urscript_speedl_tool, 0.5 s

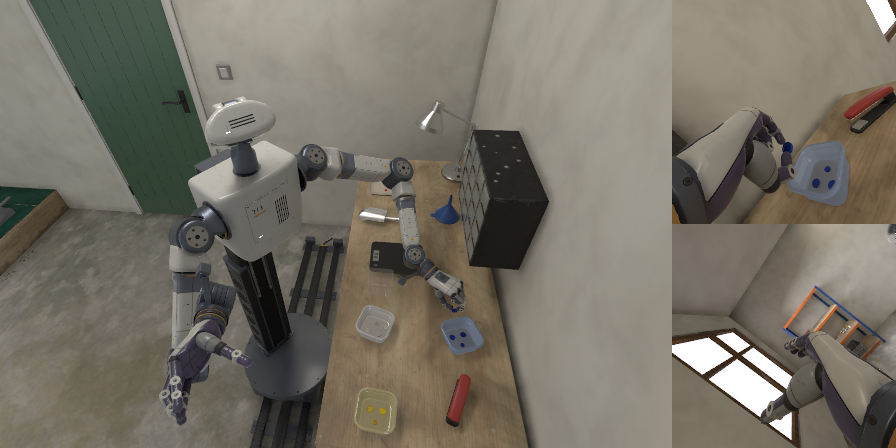R -222 572 252, 70 -16 -70, -72 -16 -68, 96, tips 15 -12 123, 21 106 124, 4 106 125, -13 107 122, -28 104 102. L 348 1054 687, 40 82 -42, -57 58 59, 6, tips 18 -31 107, 18 -61 108, 7 -44 66, -10 -42 59, -21 -40 53. Base. Camera 1188, -3 68 73, 100 5 0

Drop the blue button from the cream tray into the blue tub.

speedl(in_tool([0.000, 0.000, 0.000, 0.00, 0.00, 0.00]), a=5) # right
rq_move(0) # right
set_thumb([0.000, 0.000, 0.000]) # right
set_index([0.000, 0.000, 0.000]) # right
set_middle([0.000, 0.000, 0.000]) # right
set_ring([0.000, 0.000, 0.000]) # right
set_little([0.000, 0.000, 0.000]) # right
speedl(in_tool([0.002, -0.015, 0.017, 0.01, 0.02, 0.03]), a=5) # left
rq_move(255) # left
set_thumb([-0.001, 0.003, 0.001]) # left
set_index([0.000, -0.002, 0.002]) # left
set_middle([0.000, 0.000, 0.002]) # left
set_ring([0.000, 0.001, 0.002]) # left
set_little([0.001, 0.001, 0.002]) # left
set_base([0.000, 0.000, 0.000])
